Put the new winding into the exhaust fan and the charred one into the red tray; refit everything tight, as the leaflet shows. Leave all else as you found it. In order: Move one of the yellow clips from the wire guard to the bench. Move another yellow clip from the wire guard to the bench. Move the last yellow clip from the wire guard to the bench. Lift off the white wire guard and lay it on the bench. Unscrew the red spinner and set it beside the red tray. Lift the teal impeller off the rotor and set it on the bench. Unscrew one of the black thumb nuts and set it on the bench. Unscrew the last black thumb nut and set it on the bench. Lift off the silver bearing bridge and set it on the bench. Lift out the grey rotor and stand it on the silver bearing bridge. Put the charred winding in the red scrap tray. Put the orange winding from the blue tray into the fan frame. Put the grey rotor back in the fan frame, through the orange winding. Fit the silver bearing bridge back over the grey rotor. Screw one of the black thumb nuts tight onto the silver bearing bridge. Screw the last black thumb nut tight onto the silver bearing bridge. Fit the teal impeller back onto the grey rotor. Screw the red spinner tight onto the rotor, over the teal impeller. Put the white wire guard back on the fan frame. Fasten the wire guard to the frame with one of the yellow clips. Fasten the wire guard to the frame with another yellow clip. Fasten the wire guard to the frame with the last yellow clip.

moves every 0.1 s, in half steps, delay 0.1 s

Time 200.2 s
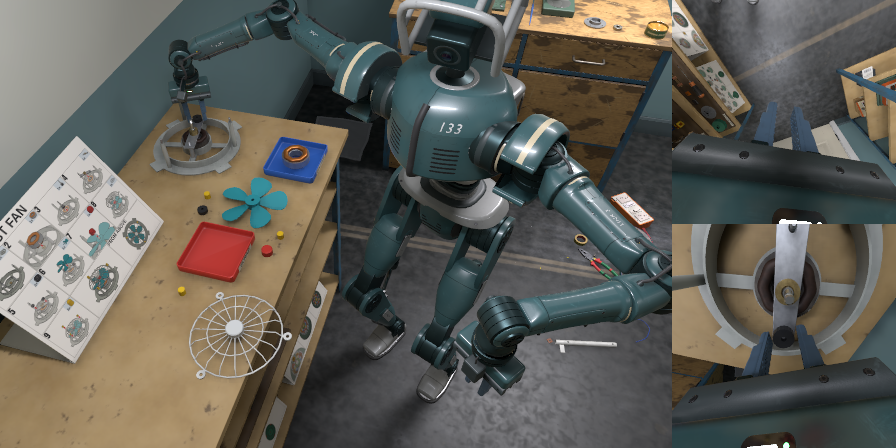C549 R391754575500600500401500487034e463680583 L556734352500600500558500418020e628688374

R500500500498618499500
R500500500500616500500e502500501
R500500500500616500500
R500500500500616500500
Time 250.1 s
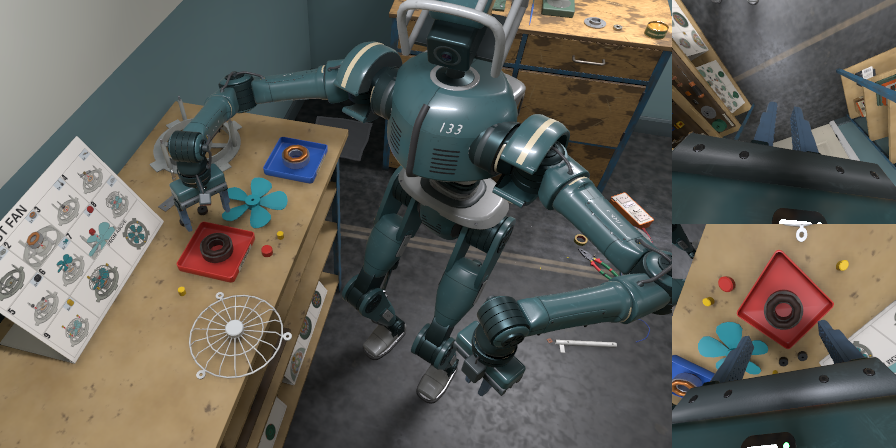C549 R420736458500600500419500441087e436700530 L556734352500600500558500418020e628688374

hold
hold
R500502500
R500504500
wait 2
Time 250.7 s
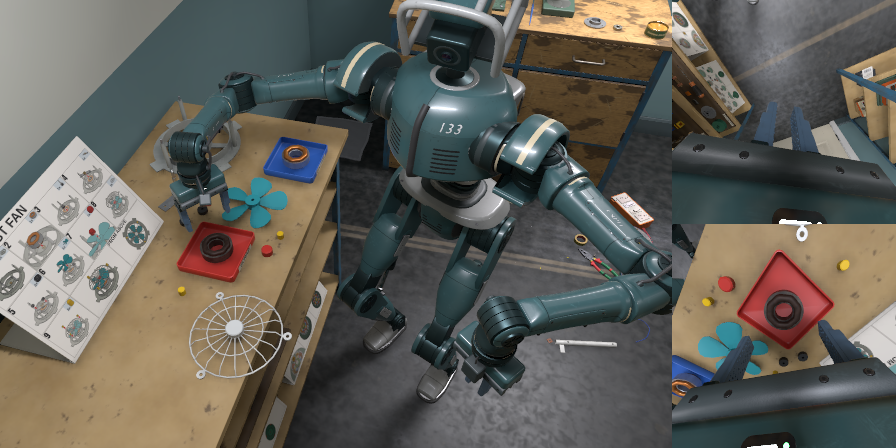C549 R420737458500600500419500441087e436700529 L556734352500600500558500418020e628688374

hold
B498498497
B493493489
B486486478
B478479467
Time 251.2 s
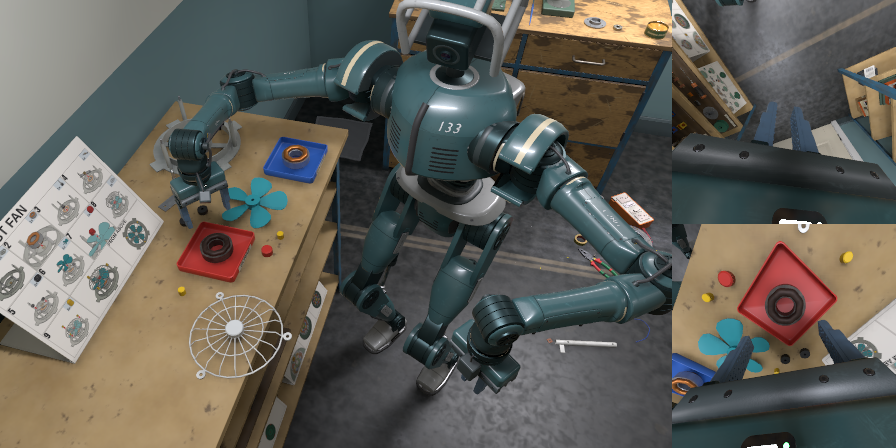C549 R419737463500600500418500443087e436700532 L554735354500600500556500417020e627688375

B471474458
B466470452
B464468449
B464467448
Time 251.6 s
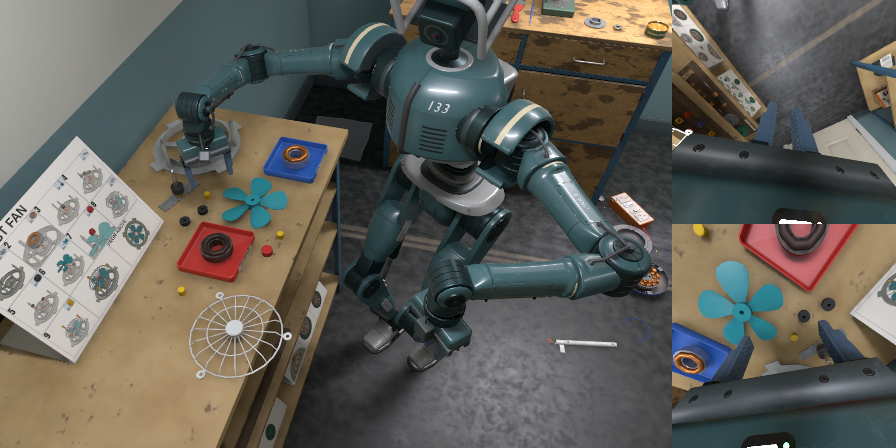C549 R417737498500600500411500453087e442700561 L537735373500600500546500411020e613688384

B466469450
B469472454
B474477462
B481483472
